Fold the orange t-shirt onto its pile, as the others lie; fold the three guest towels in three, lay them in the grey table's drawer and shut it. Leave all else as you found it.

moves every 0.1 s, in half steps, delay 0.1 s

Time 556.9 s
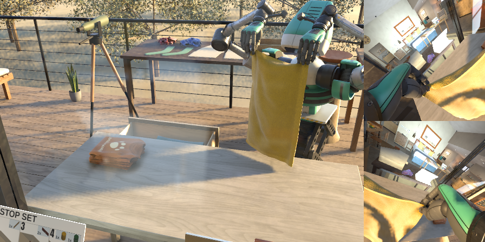C526 R574603624489596476438474426000t515539624i521550626m503548626r487547622l472549609e549609710 L617603588478596484562526574000t515460625i521445627m503445627r488453622l473451609e710607582

B500498500
B499495501
B498491503
B497487505
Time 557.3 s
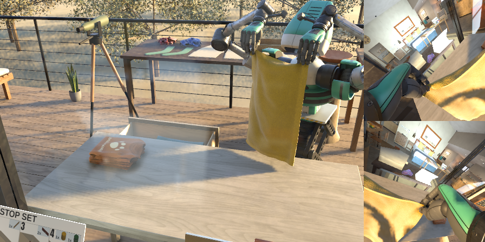C526 R574603624489596476439474425000t515539624i521550626m503548626r487547622l472549609e548609711 L617603589478596485561526574000t515460625i521445627m503445627r488453622l473451609e709607584

B497483506
B496479506
B496475507
B495471509
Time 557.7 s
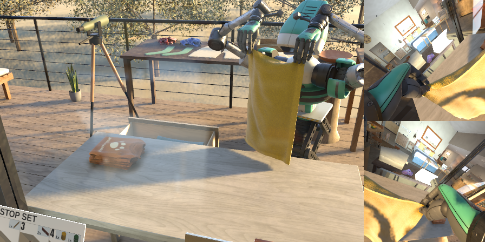C526 R570603629489596476440474424000t515539624i521550626m503548626r487547622l472549609e542609716 L613603594478596484560526575000t515460625i521445627m503445627r488453622l473451609e705607591

B494467510
B493464511
B493461512
B493458513
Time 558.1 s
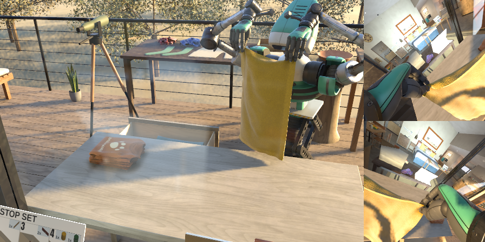C526 R562603637490596475442474423000t515539624i521550626m503548626r487547622l472549609e531609723 L606603604478596483558526577000t515460625i521445627m503445627r488453622l473451609e698607604

B492454514
R498500501 B491452515
B491450515
B491448515
